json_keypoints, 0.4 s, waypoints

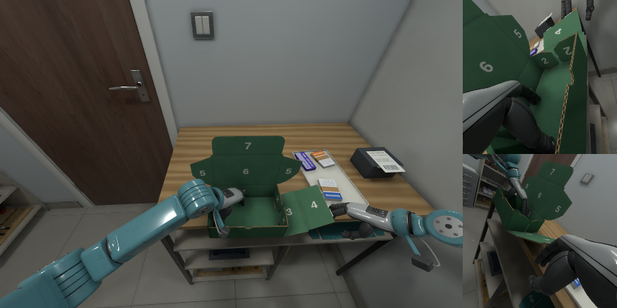R 391 -334 33, 4 25 -97, 80 57 18, 30, tips 16 28 123, 20 70 124, 4 75 124. L 463 -17 16, 2 -1 -100, -73 68 -2, 90, tips 15 6 124, 21 -98 125, 5 -100 125. Base. Head -2 42. Camera 165 -3 549, 74 -3 -67, -4 -100 0
{"right": {"points": [386.4, -364.5, 148.9, 371.3, -348.1, 28.4, 411.1, -320.1, 37.4], "thumb": [15.8, 27.7, 122.8], "index": [20.2, 69.8, 124.3], "middle": [4.1, 74.6, 124.4]}, "left": {"points": [461.2, -15.9, 136.0, 423.4, 20.4, 14.9, 503.5, -54.7, 17.2], "thumb": [14.9, 5.8, 123.7], "index": [20.9, -98.5, 125.1], "middle": [4.6, -99.5, 125.2]}, "base": [0.0, 0.0, 0.000], "head": [-0.039, 0.737]}

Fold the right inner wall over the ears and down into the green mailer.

{"right": {"points": [368.9, -344.2, 173.4, 373.4, -337.2, 49.3, 423.1, -300.3, 70.4], "thumb": [15.2, 17.2, 124.5], "index": [21.5, 78.4, 126.2], "middle": [4.2, 76.3, 124.8]}, "left": {"points": [462.2, -16.0, 123.9, 422.8, 21.2, 3.9, 502.0, -53.3, 4.0], "thumb": [15.9, 1.1, 124.9], "index": [21.4, -98.2, 125.9], "middle": [5.0, -107.2, 125.3]}}
